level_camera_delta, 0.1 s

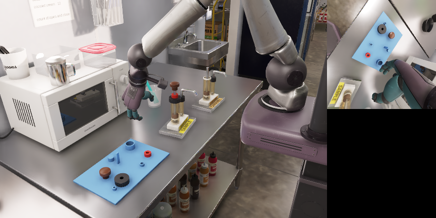R -84 465 916, 26 68 69, -61 67 -42, 65, tips 15 7 124, 24 86 125, 6 87 126, -10 40 66, -22 39 60. Base. Camera 660, -1 46 89, 100 3 0

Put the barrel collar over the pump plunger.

R484519468486481489499t500500500m500500499r500500499l501501500 B500500500
